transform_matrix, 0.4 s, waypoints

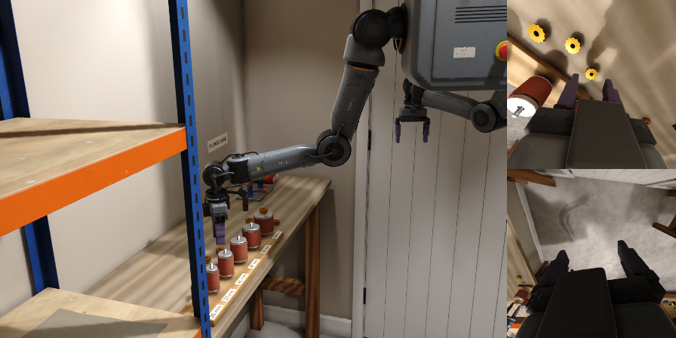R 535 8 255, 0 0 -100, 0 -100 0, 94. L 36 696 61, 0 0 -100, 94 33 0, 47. Base. Camera -1302 432 668, 96 10 -27, 10 -99 -4
right matrix: 1.000 0.000 0.000 0.535 0.000 -1.000 0.000 0.008 0.000 0.000 -1.000 0.255; gripper: 0.094
left matrix: -0.327 0.945 -0.001 0.036 0.945 0.327 -0.004 0.696 -0.003 -0.002 -1.000 0.061; gripper: 0.047
base: 0.000 0.000 0.000

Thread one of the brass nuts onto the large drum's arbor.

right matrix: 1.000 0.000 0.000 0.535 0.000 -1.000 0.000 0.008 0.000 0.000 -1.000 0.256
left matrix: -0.328 0.945 -0.001 0.035 0.945 0.328 -0.004 0.695 -0.003 -0.002 -1.000 0.015
